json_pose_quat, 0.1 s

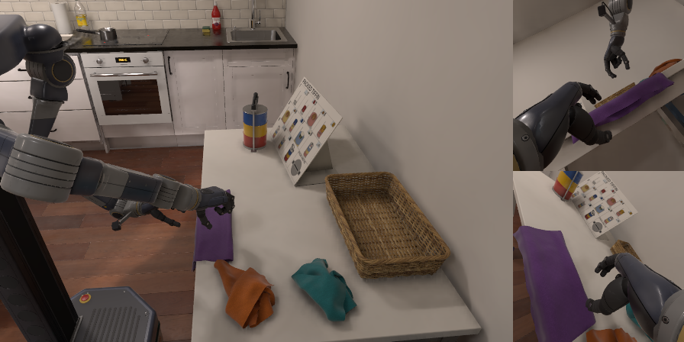R 559 -100 937, 23 9 -97, 72 66 23, 57, tips 15 11 124, 24 83 126, 6 83 125, -10 41 66, -21 39 59. L 422 44 823, 87 -30 -39, -37 12 -92, 67, tips 15 -6 124, 24 -88 125, 6 -88 125, -10 -40 66, -22 -39 59. Base. Camera 604 -873 1604, 7 83 -55, 100 -8 0
{"right": {"position": [0.559, -0.100, 0.937], "rotation": [0.085, 0.403, 0.907, 0.089], "gripper": 0.057, "thumb": [0.015, 0.011, 0.124], "index": [0.024, 0.083, 0.126], "middle": [0.006, 0.083, 0.125], "ring": [-0.010, 0.041, 0.066], "little": [-0.021, 0.039, 0.059]}, "left": {"position": [0.422, 0.044, 0.823], "rotation": [0.320, -0.483, 0.678, -0.452], "gripper": 0.067, "thumb": [0.015, -0.006, 0.124], "index": [0.024, -0.088, 0.125], "middle": [0.006, -0.088, 0.125], "ring": [-0.010, -0.040, 0.066], "little": [-0.022, -0.039, 0.059]}, "base": [0.000, 0.000, 0.000]}

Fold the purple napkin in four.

{"right": {"position": [0.564, -0.083, 0.934], "rotation": [0.083, 0.341, 0.934, 0.063], "gripper": 0.058, "middle": [0.006, 0.084, 0.125]}, "left": {"position": [0.425, 0.033, 0.823], "rotation": [0.319, -0.475, 0.678, -0.462], "gripper": 0.071, "thumb": [0.015, -0.004, 0.124], "index": [0.023, -0.090, 0.125], "middle": [0.007, -0.090, 0.125], "little": [-0.021, -0.039, 0.059]}}
